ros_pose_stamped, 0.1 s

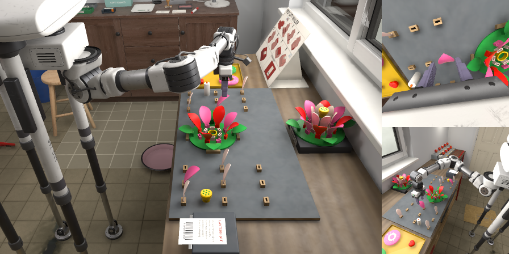R 711 208 108, 0 -1 -100, 0 -100 1, 48. Base. Camera 628 -945 733, -4 82 -57, 100 3 -3
pose: {position: {x: 0.7110, y: 0.2080, z: 0.1077}, orientation: {x: 1.000, y: 0.001, z: -0.001, w: 0.003}}
gripper: {position: 0.0479}
base: {forward: 0.0000, left: 0.0000, turn_left: 0.000}

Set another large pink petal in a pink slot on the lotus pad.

pose: {position: {x: 0.7121, y: 0.2079, z: 0.0957}, orientation: {x: 1.000, y: -0.002, z: -0.003, w: 0.003}}
gripper: {position: 0.0549}
base: {forward: 0.0001, left: 0.0000, turn_left: 0.000}
